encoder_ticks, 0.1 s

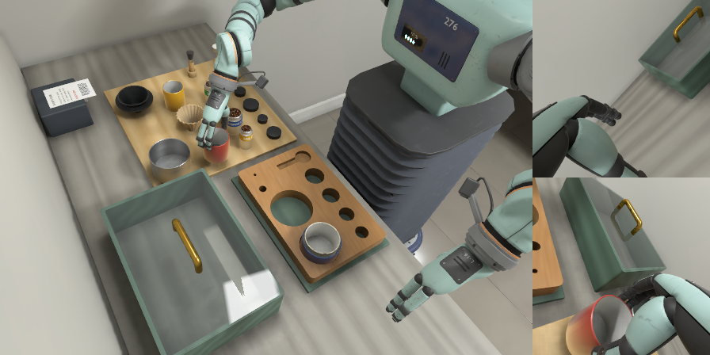R joints 48 49 -42 104 70 -75 45, 539 -156 862, 1 0 -100, 87 50 0, 59, tips 13 4 104, 18 76 105, 3 76 105. L joints 46 101 -39 118 92 -62 61, 480 381 1000, 0 0 -100, -100 0 0, 81, tips 13 10 103, 18 -89 104, 3 -89 105. Torso joints 232. Base. Camera 815 417 1529, -37 -49 -79, -85 53 8
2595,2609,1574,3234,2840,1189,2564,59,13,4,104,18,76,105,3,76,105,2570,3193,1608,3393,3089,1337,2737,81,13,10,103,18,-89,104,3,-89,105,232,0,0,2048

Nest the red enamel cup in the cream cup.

2642,2560,1545,3258,2832,1118,2653,44,14,23,103,18,64,105,3,71,105,2570,3193,1608,3393,3089,1337,2737,81,13,10,103,18,-89,104,3,-89,105,232,0,0,2048
